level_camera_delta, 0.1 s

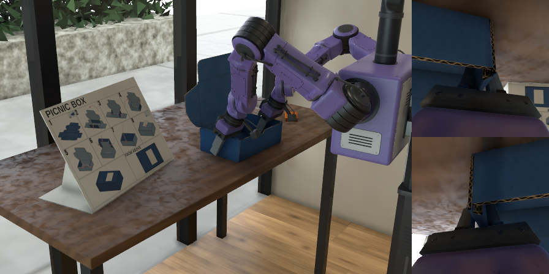R 211 645 1816, -32 90 30, -64 3 -77, 27. L 45 644 1618, -35 90 26, -64 -3 -77, 27. Base. Camera 671, 0 35 94, 100 0 0

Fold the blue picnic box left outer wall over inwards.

R500517504501500500499 L498516499499500501499 B500500500
